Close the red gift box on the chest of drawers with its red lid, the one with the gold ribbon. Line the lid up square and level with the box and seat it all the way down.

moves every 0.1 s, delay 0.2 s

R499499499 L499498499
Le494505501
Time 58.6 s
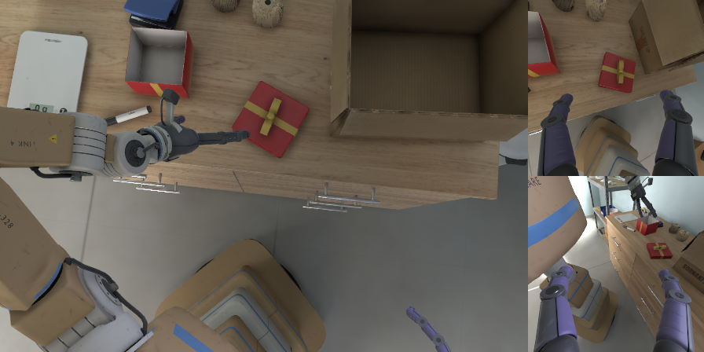C583 R554681199424546547554504584126t500426646i500574647e601655109 L478708298547580537588462470126t500575646i500426647e416602271

Le482513502
Le478519503
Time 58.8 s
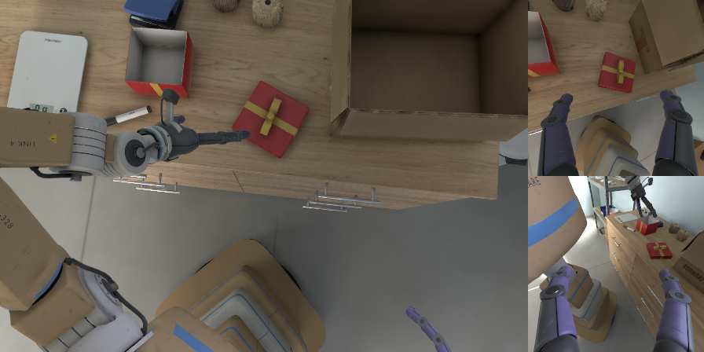C583 R554681199424546547554504584126t500426646i500574647e601655109 L478707298547580537588463470126t500575646i500426647e416602271

L499499499e481518503
R500499498 L499501499t500495500i500506500e486517503
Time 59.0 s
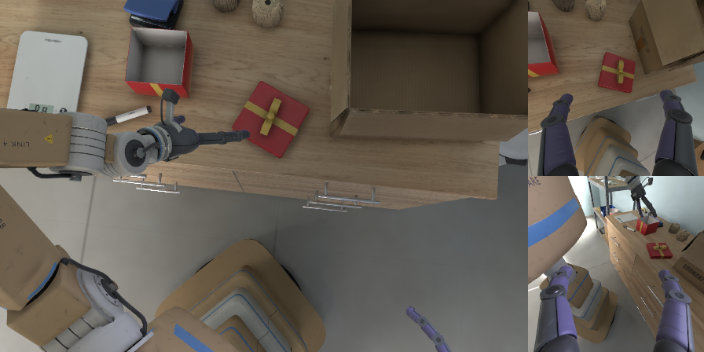C583 R554681199424546547554504584126t500426646i500574647e601655109 L478707298547580537588462470126t500575646i500426647e412604271

L499509500t500488500i500512500e489522508
L498519501t500488500i500512500e492529513
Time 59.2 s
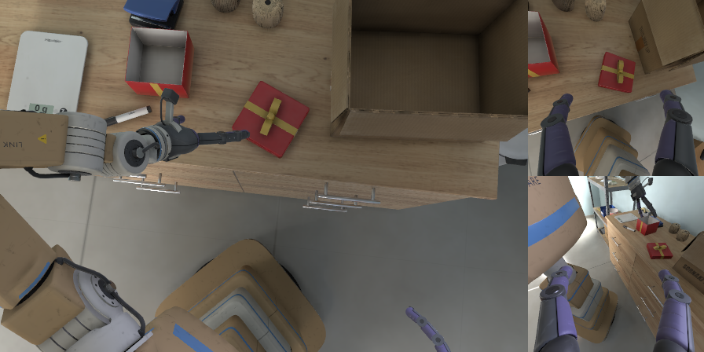C583 R554681199424546547554504584126t500426646i500574647e601655109 L478708298547580537588462470126t500574646i500426647e407608271

L500531504501500500500t500490500i500511500
L504540506503501501500t500493500i500511500
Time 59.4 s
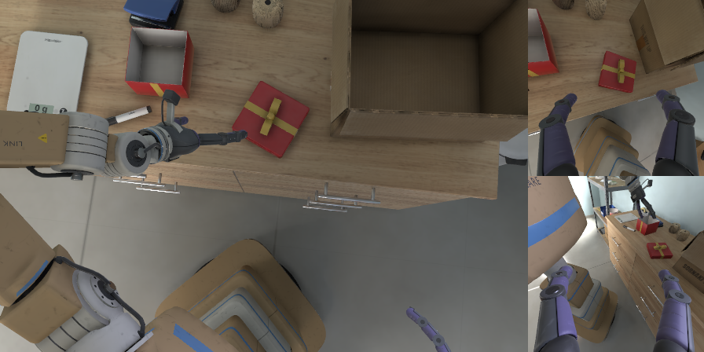C583 R555681199424546547554504584126t500426646i500574647e601655109 L478711299547580537588462470115t500566646i500435647e404613273

L510539507508502503500t500495500i500511500
L515533507514503504500t500495500i500511500
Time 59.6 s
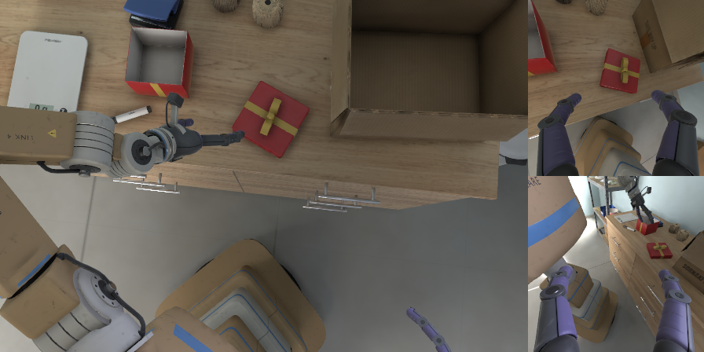C583 R555681199424546547554504584126t500426646i500574647e601655109 L478719300547580537588463469103t500560646i500441647e403621276

L520527508517503504500t500494500i500511500
L524521508517503505500t500493500i500511500
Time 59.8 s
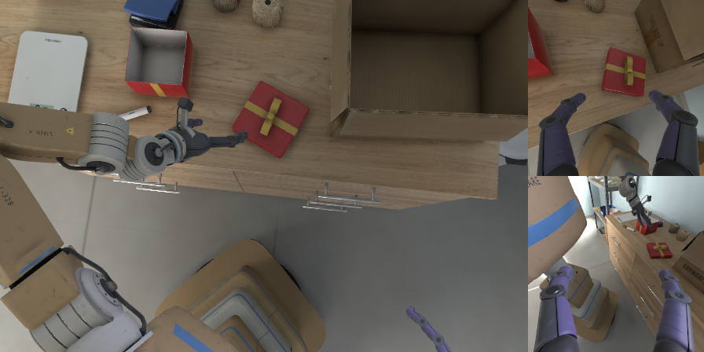C583 R554681199424546547554504584126t500426646i500574647e601655109 L481727302546578542588467465093t500557646i500448647e402635281

L526516507516503505500t500492500i500511500
L526511505514503504500t500492500i500512500e513555489
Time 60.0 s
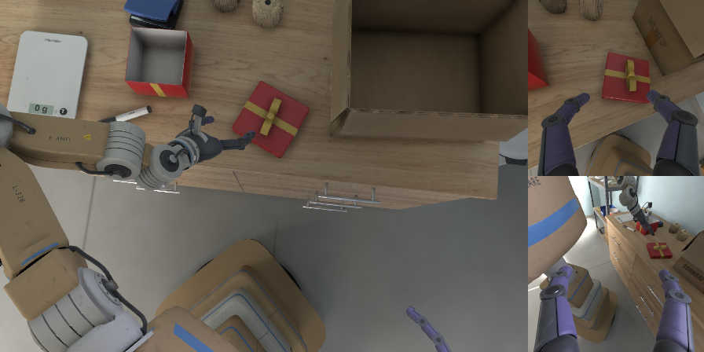C583 R554681199424546547554504584126t500426646i500574647e601655109 L486733304545574550588475459083t500553646i500454647e401652282

L524508502511503503500t500492500i500512500e520528501
L520504500508502501500t500492500i500510500e525502514
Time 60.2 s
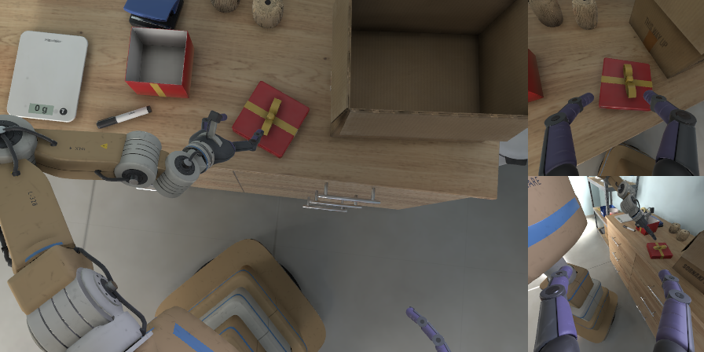C583 R554681199424546547554504584126t500426646i500574647e601655109 L491737306543570557588482455072t500549646i500460647e402670279

L510500503506501501500t500492500i500505500e524486519
L505499504505501501500t500489500i500504500e523483518
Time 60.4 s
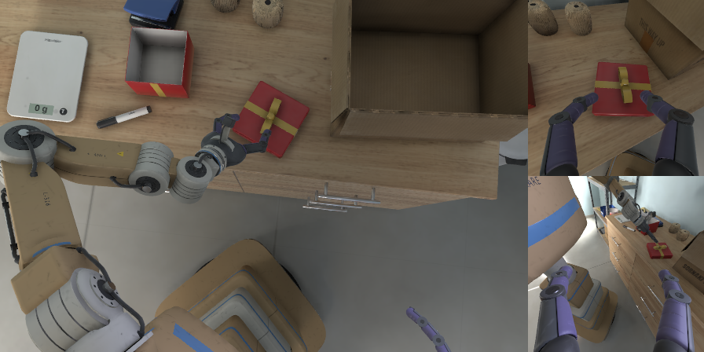C583 R554681199424546547554504584126t500426646i500574647e601655109 L496739307543567561587488452060t500544646i500467647e407676279

L504501501504501501500t500489500e523486515
L505501501504501501500t500494498i500512497e524488513
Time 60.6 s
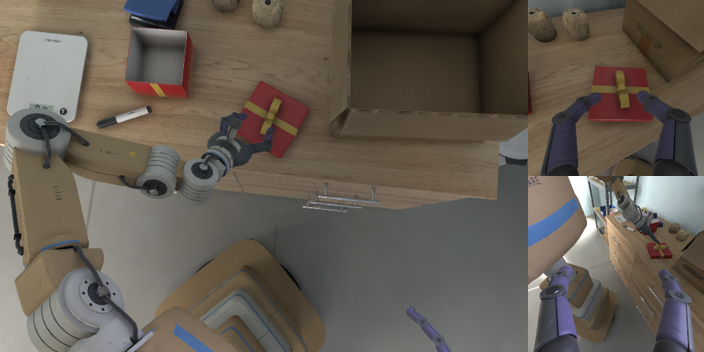C583 R555681199424546547554504584126t500426646i500574647e601655109 L499739308543565563587491451052t500539646i500470647e412674283

L506501501504501501500t500496500i500501500e525489512
L507501501504501502500t500498500e526490511
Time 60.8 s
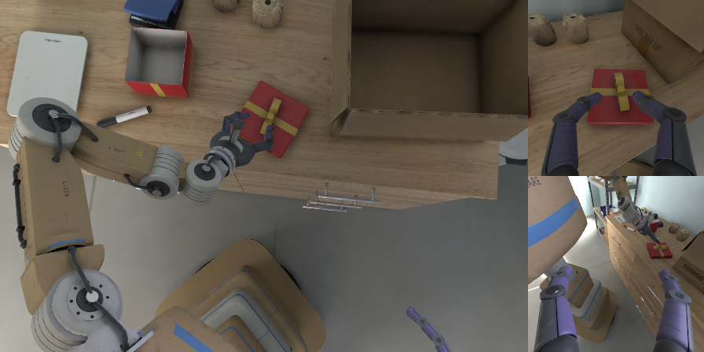C583 R554681199424546547554504584126t500426646i500574647e601655109 L500739308543563565587492450043t500531646i500472647e416670286

L508501502505501502500i500495501e528494509
L511502502506501502500e528498506
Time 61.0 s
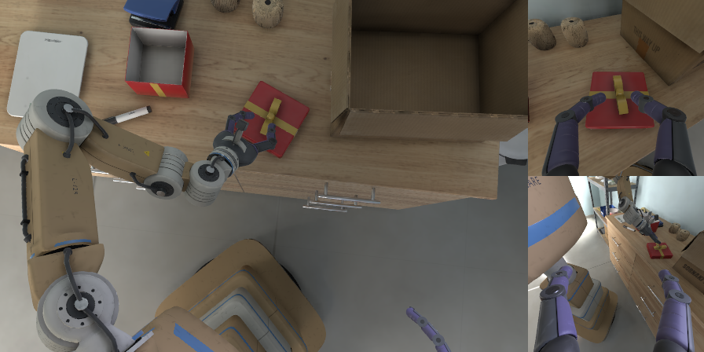C583 R554681199424546547554504584126t500426646i500574647e601655109 L502739309543561566586494450037t500530646i500476646e422668288

L509501501e521500504
L503500499502500501500
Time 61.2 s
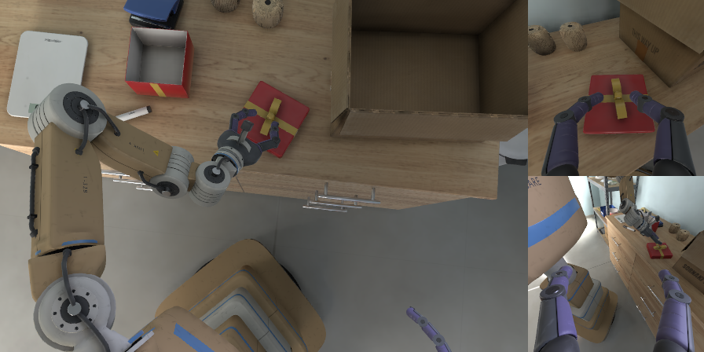C583 R555681199424546547554504584126t500426646i500574647e601655109 L504740310542559568586498449039t500529646i500473647e427666290

hold
hold
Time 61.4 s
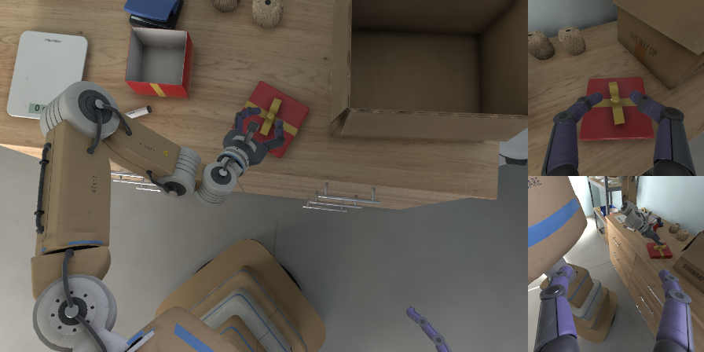C583 R555681199424546547554504584126t500426646i500574647e601655109 L506740311542558570586499449040t500529646i500472647e432666291

hold
hold
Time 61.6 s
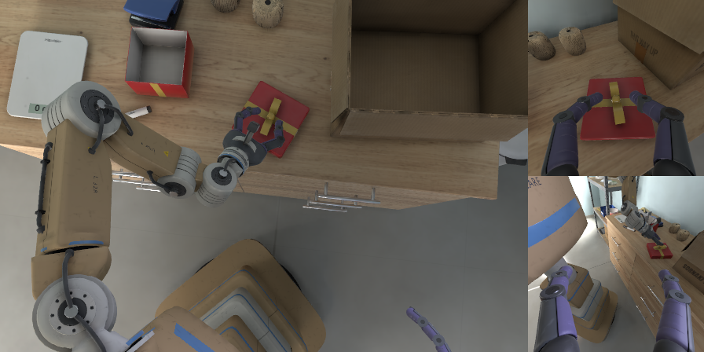C583 R554681199424546547554504584126t500426646i500574647e601655109 L506740311542558570586500449040t500529646i500472647e433666291

L499498497
L498498496
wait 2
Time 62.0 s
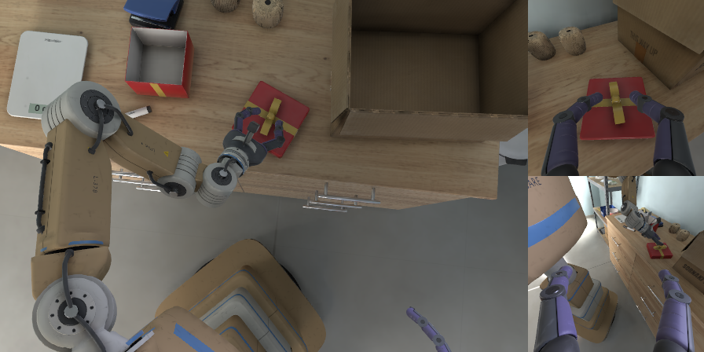C583 R555681199424546547554504584126t500426646i500574647e601655109 L506740311542558570586500449040t500529646i500472647e433666291

hold
L500506500t500498499i500503499
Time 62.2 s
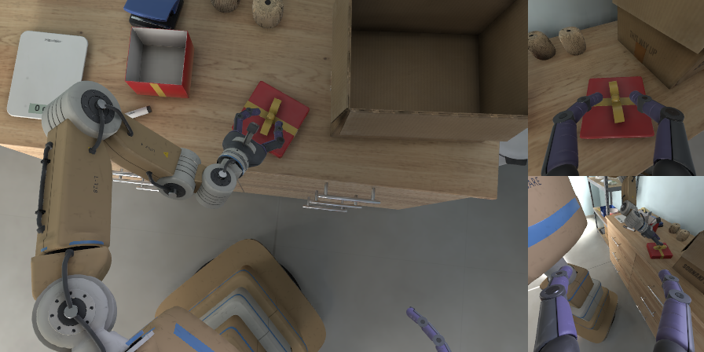C583 R555681199424546547554504584126t500426646i500574647e601655109 L506740310542558570586500448040t500529646i500472647e433666291

L501514503t500493499i500510498
L502519505t500498499i500504499
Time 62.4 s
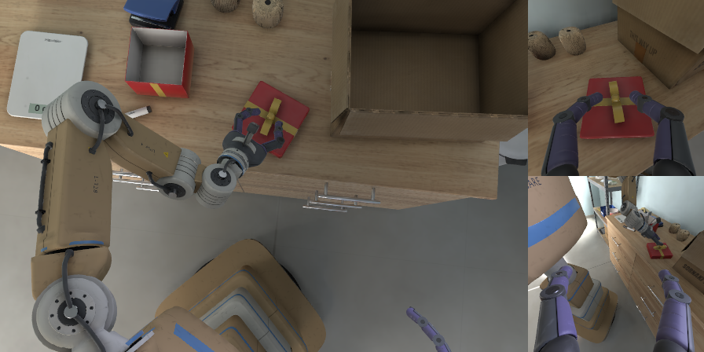C583 R555681199424546547554504584126t500426646i500574647e601655109 L506740310542558570586500449040t500529646i500472647e433666291

L502521506t500493499i500509498
L502519505t500501501i500497501
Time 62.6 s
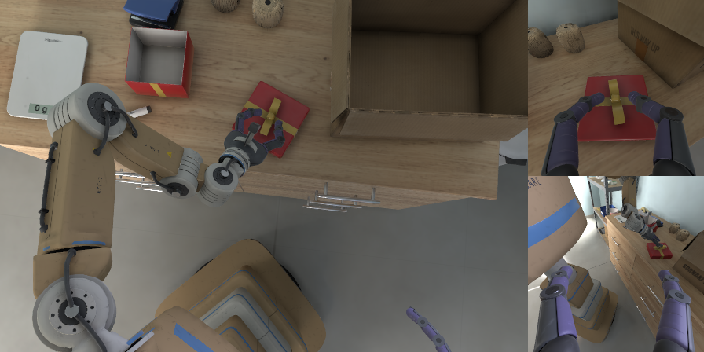C583 R555681199424546547554504584126t500426646i500574647e601655109 L506744312542558570586500449031t500525645i500477646e434667291

L502513503
L500507501
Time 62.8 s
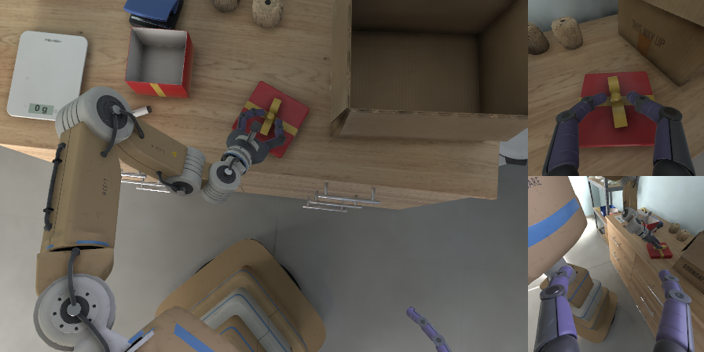C583 R555681199424546547554504584126t500426646i500574647e601655109 L507749313542558570586500449026t500523645i500480645e436669291

hold
Lt500501500
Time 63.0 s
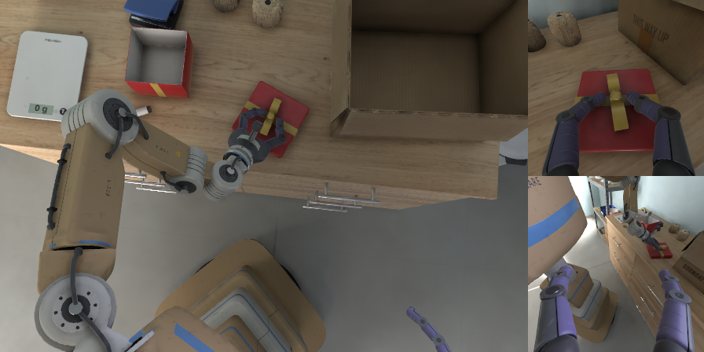C583 R555681199424546547554504584126t500426646i500574647e601655109 L508752314542558570586500449031t500524646i500477646e438671290

Lt500495500i500504500
hold
Lt500495500i500504500
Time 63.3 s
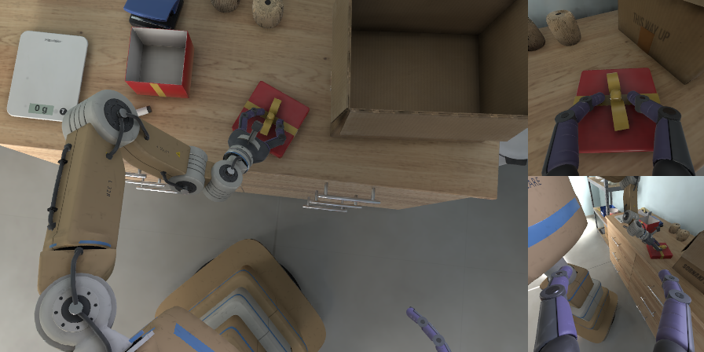C583 R554681199424546547554504584126t500426646i500574647e601655109 L507752314542558570586500449033t500525646i500476646e438672290

Lt500495500i500504500
Lt500495500i500504500
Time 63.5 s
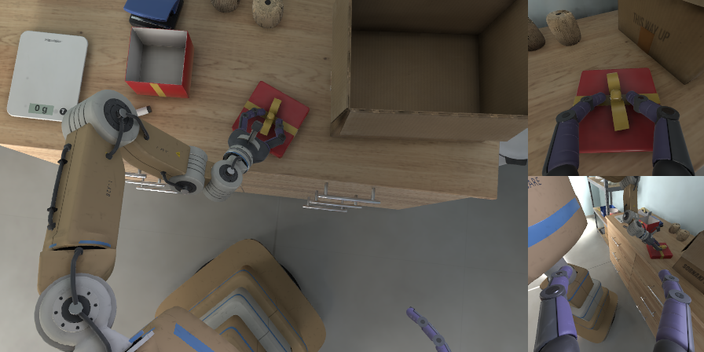C583 R555681199424546547554504584126t500426646i500574647e601655109 L507752314542558570586500449027t500522646i500478646e438672290

Lt500495500i500504500
Lt500495500i500504500
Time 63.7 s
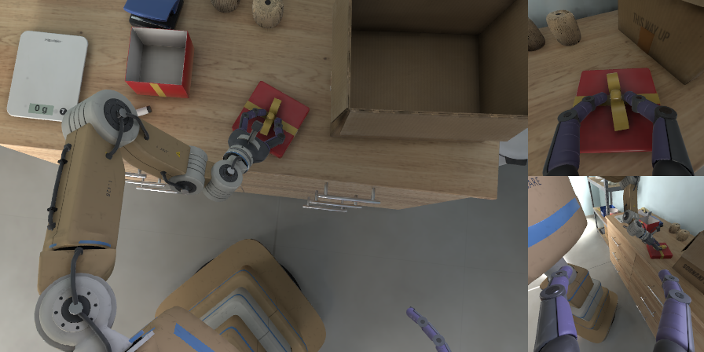C583 R555681199424546547554504584126t500426646i500574647e601655109 L507752314542558570586500449023t500519646i500480646e438672290

Lt500495500i500504500
Lt500497500i500504500
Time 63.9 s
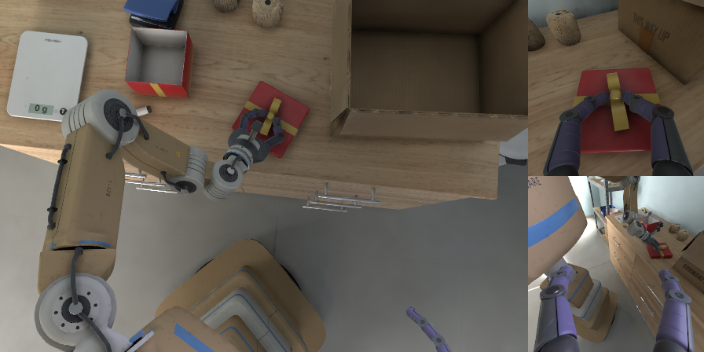C583 R555681199424546547554504584126t500426646i500574647e601655109 L507752314542558570586500449017t500516646i500482646e438672290

Lt500497498i500505498
Lt500492496i500512495
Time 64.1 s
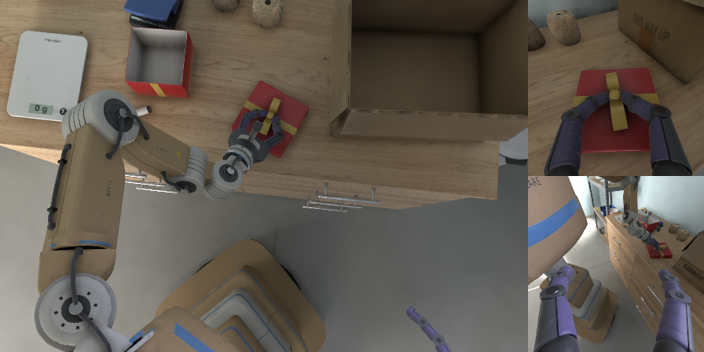C583 R555681199424546547554504584126t500426646i500574647e601655109 L507752314542558570586500449013t500513647i500484647e438672290

Lt500488494i500518492
L500497499t500487494i500518492
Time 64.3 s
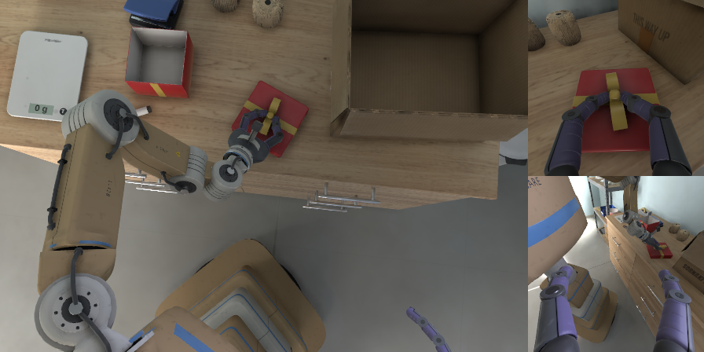C583 R555681199424546547554504584126t500426646i500574647e601655109 L507752314542558570586500449013t500513646i500484647e438672290

L500490498i500518492
L499482498
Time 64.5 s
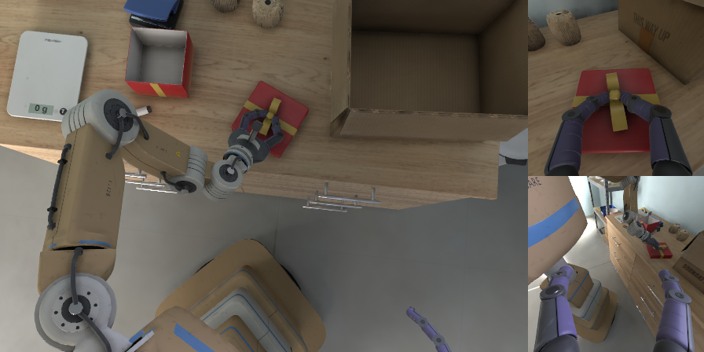C583 R555681199424546547554504584126t500426646i500574647e601655109 L507752314542558570586500448011t500513645i500485646e438672290

L499473499t500488495
L499469499
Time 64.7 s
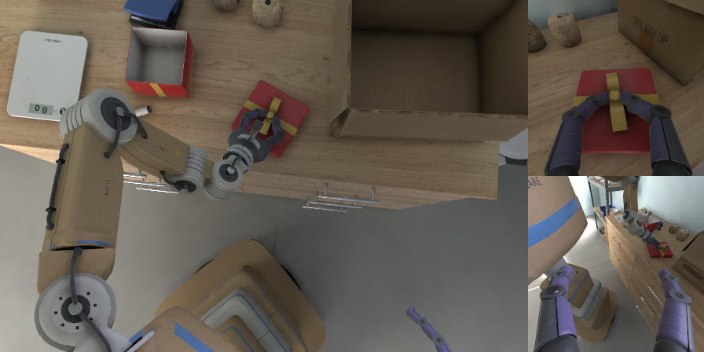C583 R555681199424546547554504584126t500426646i500574647e601655109 L508750314542558570586500448011t500512645i500485646e437671290

L499473499
L499481499
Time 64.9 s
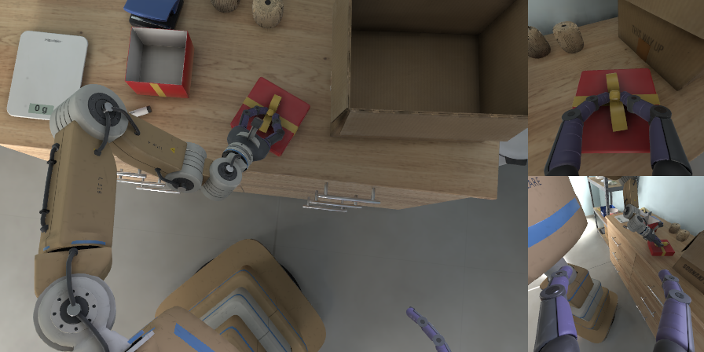C583 R554681199424546547554504584126t500426646i500574647e601655109 L507744314542558570586500449011t500512645i500485646e435668291

L499489499
hold
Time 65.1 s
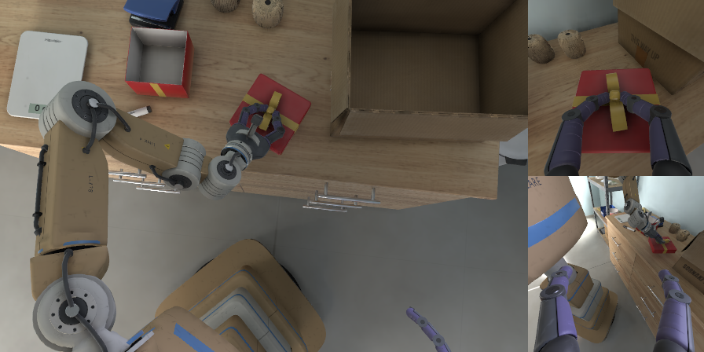C583 R554681199424546547554504584126t500426646i500574647e601655109 L507739314542558570586500449010t500512645i500485646e431666291

hold
L491493503500499500500
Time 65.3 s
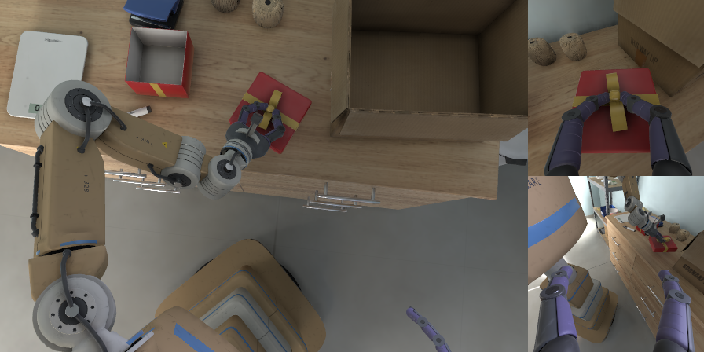C583 R555681199424546547554504584126t500426646i500574647e601655109 L507737314542558570586500448010t500512645i500485646e430665291

L482486507500497500500
L473479511500494500500
